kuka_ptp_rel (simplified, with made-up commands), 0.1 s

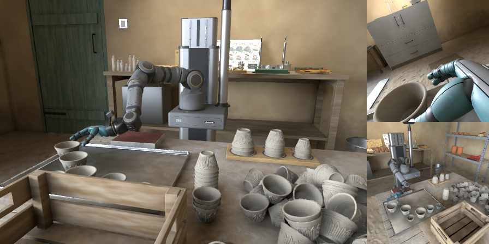R joints 56 76 50 85 35 -76 19, 579 -339 67, 79 -46 -41, -51 -86 0, 81, tips 13 -8 104, 18 87 105, 3 87 105. Torso joints 244. Base. Camera 1384 247 379, -95 -21 -25, -22 98 0

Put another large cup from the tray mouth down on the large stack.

PTP_REL {A1 -1.64, A2 1.89, A3 -0.43, A4 -4.18, A5 -0.03, A6 1.57, A7 -0.78}
